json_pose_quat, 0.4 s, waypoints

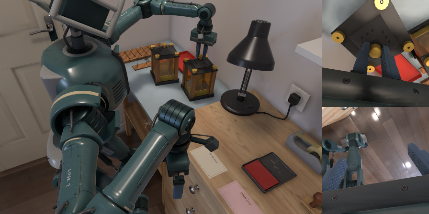R 269 -349 1033, 0 -1 -100, 0 -100 1, 110. L 511 297 1002, -1 2 -100, -77 63 1, 21. Base. Camera 191 -708 1597, 9 74 -67, 99 -13 0
{"right": {"position": [0.269, -0.349, 1.033], "rotation": [0.003, 1.000, 0.001, -0.002], "gripper": 0.110}, "left": {"position": [0.511, 0.297, 1.002], "rotation": [0.000, -0.428, 0.904, 0.008], "gripper": 0.021}, "base": [0.000, 0.000, 0.000]}

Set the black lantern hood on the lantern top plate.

{"left": {"position": [0.511, 0.297, 0.995], "gripper": 0.014}}
